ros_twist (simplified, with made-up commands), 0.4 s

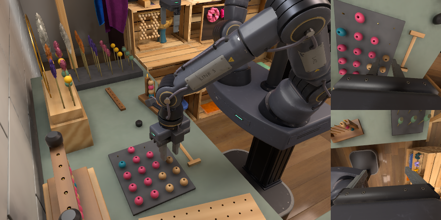R 230 -402 252, 1 0 -100, 0 -100 0, 110. L 487 110 50, 0 0 -100, -99 -16 0, 34. Base. Camera 737 580 612, -36 -72 -60, -90 44 1

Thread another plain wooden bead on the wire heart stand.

right_twist: {linear: {x: 0.000, y: 0.000, z: 0.000}, angular: {x: 0.00, y: 0.00, z: 0.00}}
right_gripper: {position: 0.110}
left_twist: {linear: {x: 0.000, y: 0.000, z: -0.056}, angular: {x: 0.00, y: 0.00, z: 0.00}}
left_gripper: {position: 0.034}
cmd_vel: {linear: {x: 0.000, y: 0.000}, angular: {z: 0.000}}
